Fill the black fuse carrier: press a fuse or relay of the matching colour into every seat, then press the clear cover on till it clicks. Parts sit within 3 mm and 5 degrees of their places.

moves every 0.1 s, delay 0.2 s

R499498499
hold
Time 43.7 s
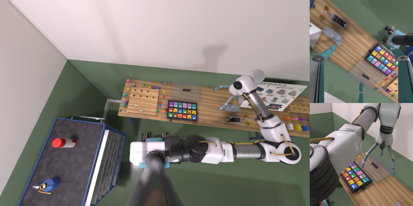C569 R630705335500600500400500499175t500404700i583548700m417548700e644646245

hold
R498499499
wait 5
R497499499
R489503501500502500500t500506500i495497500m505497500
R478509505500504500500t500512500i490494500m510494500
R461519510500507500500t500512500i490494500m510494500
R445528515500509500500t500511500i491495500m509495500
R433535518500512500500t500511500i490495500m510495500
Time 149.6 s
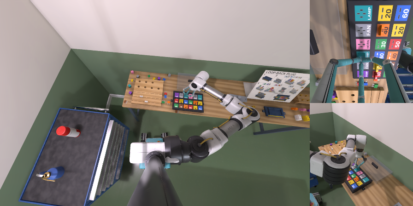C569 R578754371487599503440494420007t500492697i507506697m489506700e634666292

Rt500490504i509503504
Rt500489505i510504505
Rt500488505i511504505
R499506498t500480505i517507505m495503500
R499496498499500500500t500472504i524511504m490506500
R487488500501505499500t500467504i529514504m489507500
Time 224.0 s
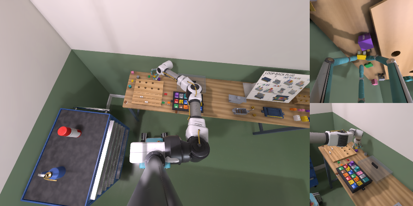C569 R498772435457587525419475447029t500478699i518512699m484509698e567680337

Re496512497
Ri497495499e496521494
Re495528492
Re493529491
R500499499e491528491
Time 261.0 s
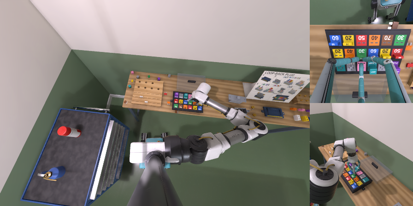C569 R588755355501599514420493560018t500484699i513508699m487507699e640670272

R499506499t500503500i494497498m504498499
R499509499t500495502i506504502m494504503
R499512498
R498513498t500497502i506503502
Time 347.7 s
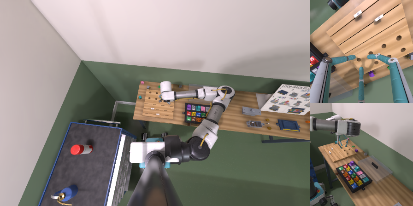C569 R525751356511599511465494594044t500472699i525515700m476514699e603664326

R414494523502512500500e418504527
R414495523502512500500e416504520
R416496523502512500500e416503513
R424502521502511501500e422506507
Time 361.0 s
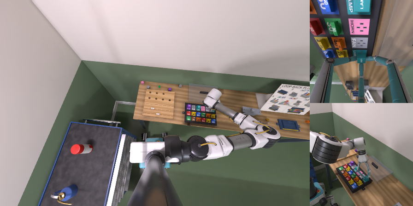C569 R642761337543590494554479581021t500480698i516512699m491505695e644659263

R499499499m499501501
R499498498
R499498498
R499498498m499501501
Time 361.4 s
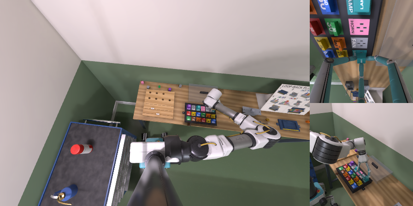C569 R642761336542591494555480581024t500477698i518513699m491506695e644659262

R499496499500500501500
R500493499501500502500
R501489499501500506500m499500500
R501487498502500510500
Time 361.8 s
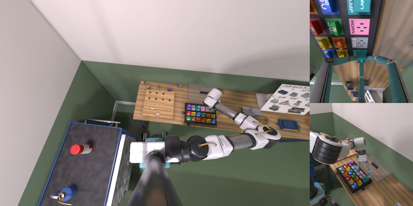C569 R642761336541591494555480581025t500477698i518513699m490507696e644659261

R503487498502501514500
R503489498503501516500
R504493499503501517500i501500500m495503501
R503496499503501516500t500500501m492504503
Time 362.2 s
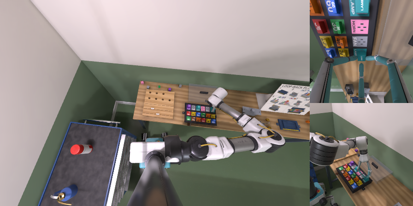C569 R642758336529596496558486581025t500477698i518513699m489506696e644657255

R502497500502501512500t500499501i502499500m492504503
Rm495503502
hold
hold
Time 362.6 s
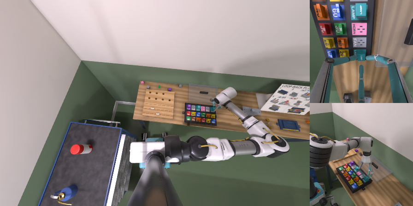C569 R642757336514599498560493580033t500477699i520512699m481511699e644656251

hold
Rm499500500
hold
R498499498
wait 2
R499499498
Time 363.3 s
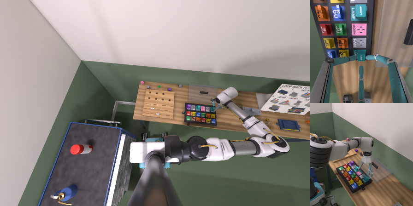C569 R642757336514599498560493580034t500477699i520512699m480512699e645656250

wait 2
R499499499t500505500i496498500m504498500
R499500499t500510500i491495500m509495500
Rt500505499i494497499m506497499
R499500498t500517494i479488492m521488492
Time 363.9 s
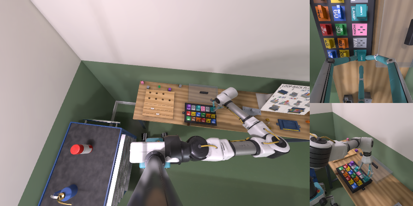C569 R642757336514599498560493580029t500480699i518511699m482510699e645656250

Rt500502501i498499501m501499501
R499500498t500506499i493496498m507496498
R499503499t500509497i488493496m512494496
R499506499t500497501i504503502m496503502
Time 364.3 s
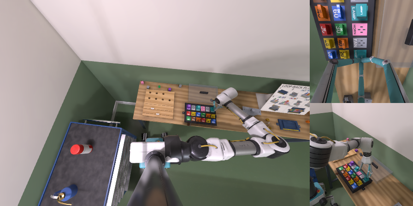C569 R642758335514599498560493580005t500490698i507504697m493504697e645656250

R498508499i507504503
R498509499
R498513499t500494503i506503503
R499516499t500493503i507504503
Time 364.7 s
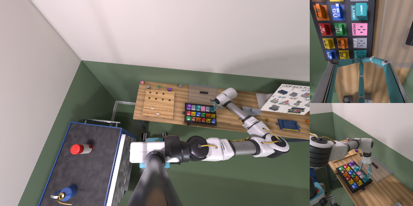C569 R642759336514599498560493580006t500492697i506504697m490506699e645656251

R500516499t500492503i508505503
Rt500490504i509505504
Rt500489504i510505504
Rt500488505i511505505
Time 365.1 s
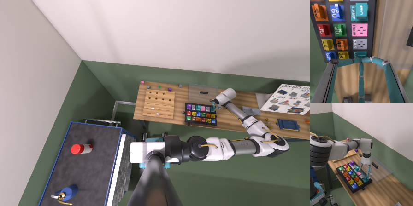C568 R643760337514599499560492580007t500492697i506504697m489507699e646656253

Rt500487505i512506505
Rt500487506i513507505
R499506498t500479505i519511505m495503500
R499496498t500471505i526515504m490506500
R491484501500497500500t500465504i530517503m488507500
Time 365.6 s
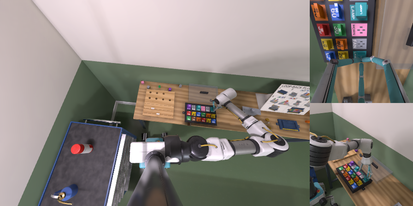C568 R643760337514599499560492580009t500491698i508505698m489507699e646656253

R478470506501493501500t500470502i519510501
R460463516503487502500t500503498i497498498
R441473523504481502500t500514498i489494498
R428487529505477503500t500514498i489494498
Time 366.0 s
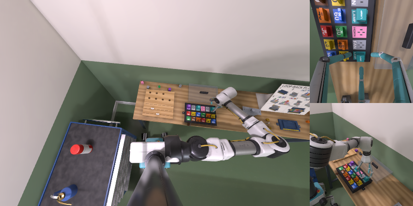C569 R636753338513599501555492583062t500457701i535520701m476514699e644655251

R422496532505475503500t500507499i495497500
R421499533506474503500i498499500
R421499532506473502500t500501500
R421500532507473501500e490506544
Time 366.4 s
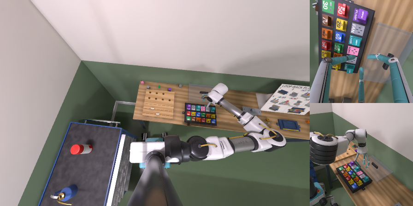C569 R616750347509599508535489593044t500472700i525514700m476514699e644656257

R421500533507473501500e488506547
R420500533508474501500e485506550
R421500533508474500500e482509551
R422499533508474499500e478510551
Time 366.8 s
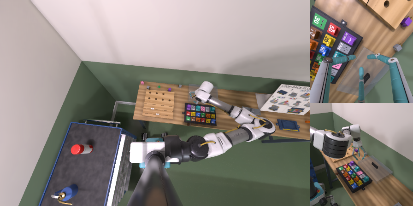C569 R590752359504598517505483598044t500472700i525514699m476514699e641660273

R421498532509474498500e474510552
R420500532509474498500e470511552
R421501532509475498500e467512551
R421500533510475497500e463511550
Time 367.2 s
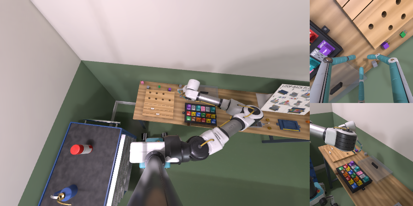C569 R561751372499596528473473592044t500472700i525514699m476514699e632663296

R421500533510475496500e459511549
R421500532511475496500e456510547
R421501532511475495500e453510545
R421500532511475495500e450509542
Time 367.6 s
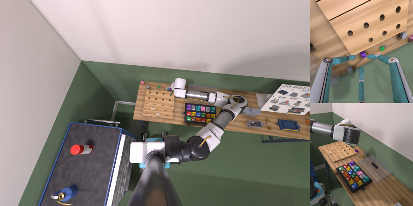C569 R539751382494593535450467580044t500472700i525514699m476514699e622666309

R421500533511476494500e446508540
R421499533512476493500e443507537
R421501533512477493500e441506534
R421500532513477492500e439505530
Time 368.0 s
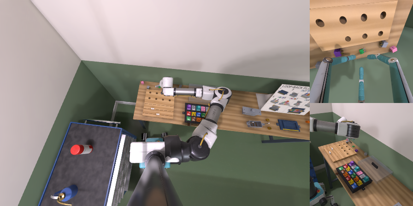C569 R514751394489589543428463559044t500472700i525514699m476514699e605668324

R421500533513477492500e437504527
R422500532513478492500e436503523
R426501530512479491500
R438503525511483493500
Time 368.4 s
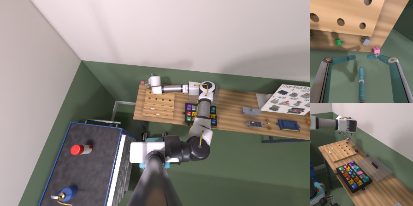C569 R485752407484583553411464529044t500472700i525514699m476514699e579670337

R456509517508488495500
R475512509505493497500
hold
hold
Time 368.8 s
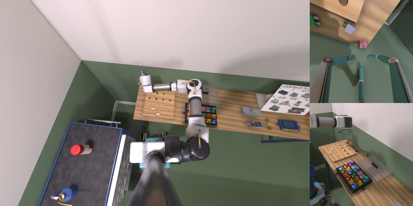C569 R470753414481580558406469512044t500472700i525514699m476514699e567671340

hold
hold
hold
R499507500
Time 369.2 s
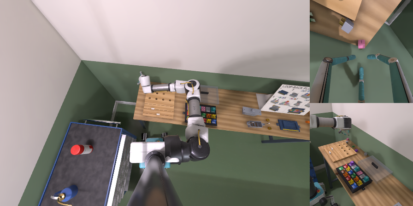C569 R468755415481579558405469510044t500472700i525514699m476514699e564673340

R499516500500499500500
R499526499
R499530499e496518496
R499530499e495518496
R499527499e495516496
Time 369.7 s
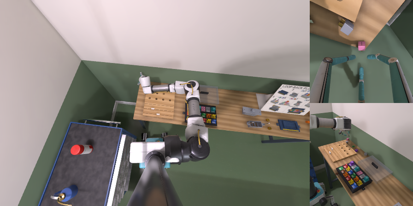C569 R468759415480579558405470509044t500472700i525514699m476514699e563675340

R499525499e496515496
R500521499e496513496
R500515499
hold
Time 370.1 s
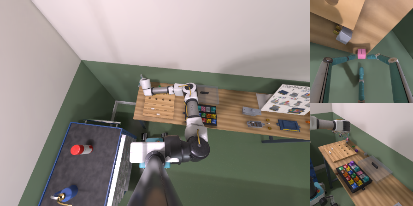C569 R468768415480579558405469509044t500472700i525514699m476514699e561681338

R499501499
hold
hold
Rt500505500i496497500m504497500
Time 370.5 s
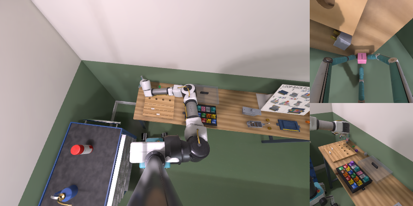C569 R468772415480579558405469509044t500472700i525514699m476514699e561683338

hold
Rt500505500i496498500m504498500
Rt500501500i499500500m501500500
Rt500505499i494497499m505497499
Rm505497499
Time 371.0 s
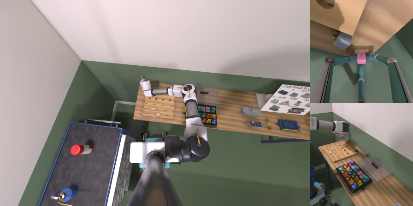C569 R468772415480579558405469509034t500477700i521512700m480512699e561683338

Rm505497499
Rt500504499i495495498m503498499
hold
Ri496495499
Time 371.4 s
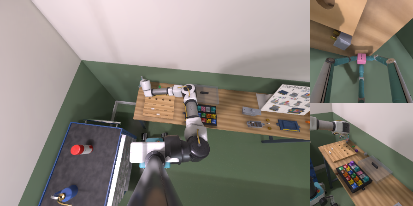C569 R468772415480579558405469509027t500479699i518512699m485509698e561683338

hold
hold
R499488499
R501475497500501501500
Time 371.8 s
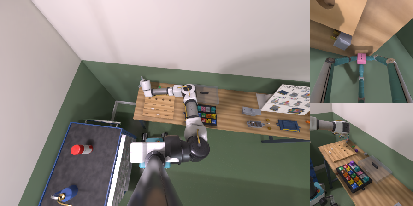C569 R468772415480579558405469509027t500479699i518512700m486508698e561683338

R510459491497505503500
R522452482493510506500e534473502
R539460469488519510500i496494498e548478496
R554474458485526513500e558487488
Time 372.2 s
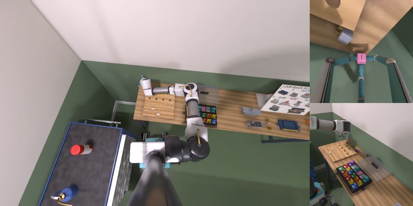C569 R470765414480579557406468512026t500479699i518512700m486508698e563680338

R563488450482531514500e564498481
R567495448482533514500e565503475
R568498447481535513500e563504471
R568499447481536512500e561503467
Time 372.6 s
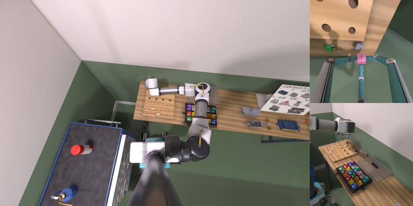C569 R490756398484586548422459548026t500479699i518511699m486508698e586675333

R568499447482537511500e559501464
R568500447482537510500e557500461
R568501447483538508500e555497458
R568500447483538507500e553495456
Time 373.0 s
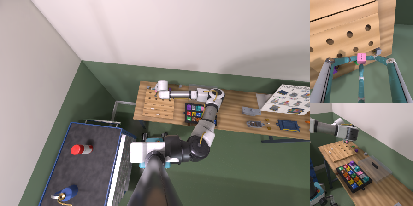C569 R509757383487592537450462578026t500479699i518511699m486508698e600677325

R568500447484538505500e550492453
R568500447484539504500e548490450
R568499447484539503500e545487448
R568500447485540502500e542485446
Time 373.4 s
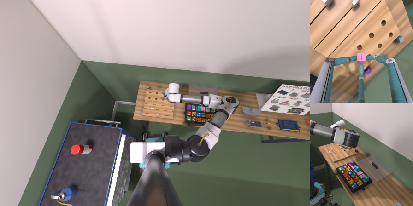C569 R535758363493597522497478597026t500479699i518511699m486508698e621675307

R567500448486539500500
R565500450487538499500
R554505457489532498500
R542512466491525498500
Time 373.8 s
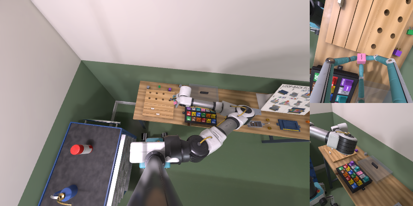C569 R557758345497600508540494591026t500479699i518511699m486508698e634669290

R525519479494516498500
R513522490i497494498
R508518495
R510511498
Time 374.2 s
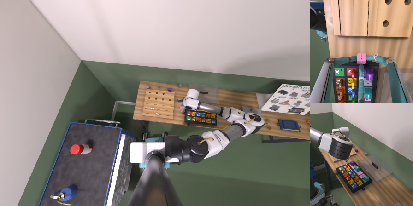C569 R568763336500600500560500580026t500479699i518511699m486508698e638668281

R510503498
R509497498
R505493498500500497500
R504491499499500492500
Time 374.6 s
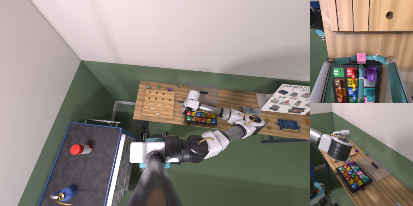C569 R571766336500600500560500580027t500479699i520510699m486508698e639668279

R503490499498500483500i494497499
R501489499496500473500e477512546
R500490499495500464500e463519565
R499492500495499460500e453518573
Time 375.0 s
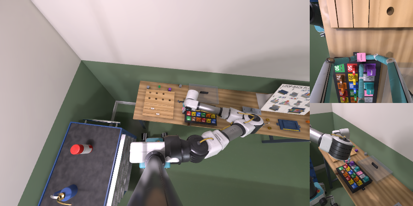C569 R574763335514599498560493580027t500479699i520511699m486508698e636670286

R498494500497499469500e461513555
R499493500e477503531
R498488499500500493500e492492513
R499482499e500480507
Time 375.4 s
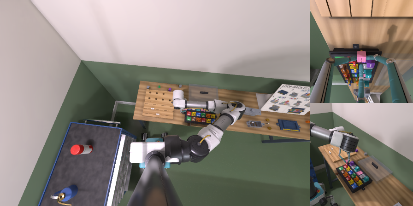C569 R577761335548587494554476581027t500479699i519511700m486508698e623675304

R510472500e511470495
R527465502500500501500e523467478
R549466501500500502500e536470455
R565472501500500503500e542476439
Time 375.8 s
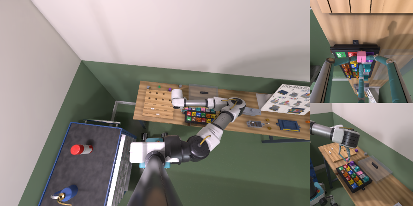C569 R580754335549587494553475581026t500479699i519511700m486508698e625668305

R574477502500501503500e540480431
R576481503501500503500e534484430
R572486503501500503500e527488437
R564495502
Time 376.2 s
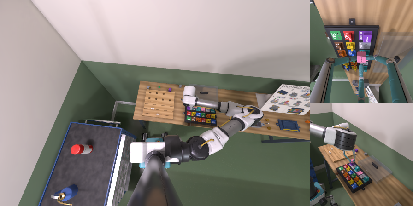C569 R598747336546588494555477581026t500479699i519511700m486508698e635662291

R547506501
R530515501500500501500
R514521500
R505524500
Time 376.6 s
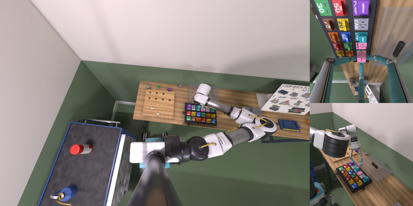C569 R618745337544590494555478581026t500479699i519511700m486508698e641658273

R501523499
R499520499
R499513499501500500500
Ri496494498
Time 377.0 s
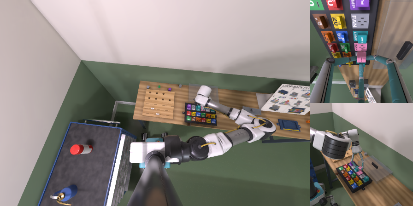C569 R621753337543590494555479581026t500479699i519511700m486508698e641659272

hold
hold
R499499499
hold
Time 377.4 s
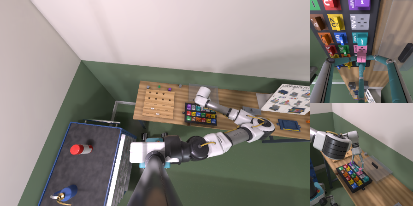C569 R621756338543590494555478580026t500479699i519511699m486508698e641660273

R498501499500500502500
R498503500500499506500
R498506501500499507500
R499506501
R499506500
R500504499
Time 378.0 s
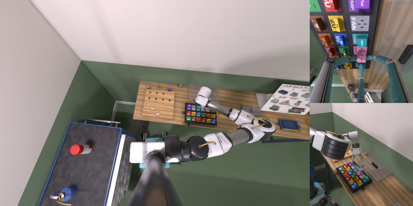C569 R620757338539592495556481581026t500479699i519511699m486508698e642660271

R500503499
hold
R500501499
R500501499
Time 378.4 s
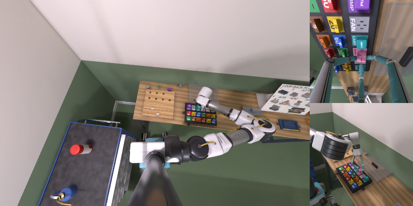C569 R620760338537593495556482581026t500479699i519511699m486508698e642660271

R500502499
R499502499
R498502499
R498502499
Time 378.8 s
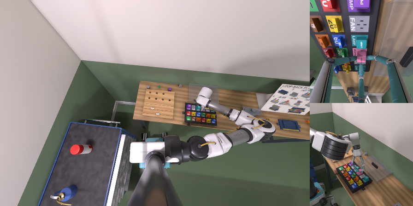C569 R621760338537593495556482581026t500479699i519511699m486508698e642661271

hold
hold
hold
Rt500507498i492491497m505497498
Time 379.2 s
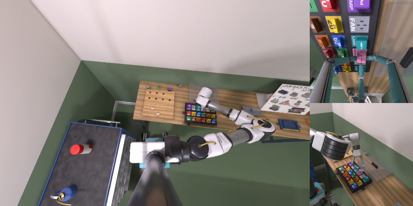C569 R621761338537593495556482581026t500479699i518511699m486508698e642661271

Rt500512497i487487495m510494497
Rt500513496i486487494m510494496
R498502498i486486494m506497498
R498503498t500512497
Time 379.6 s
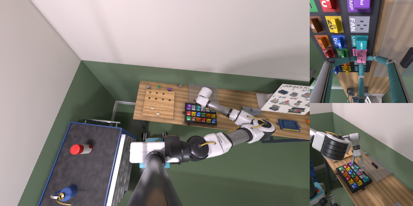C569 R621761338537593495556482581021t500481699i517512699m492505696e642661271

R498505499i487485494
R499506499
R499507499
Ri488484495
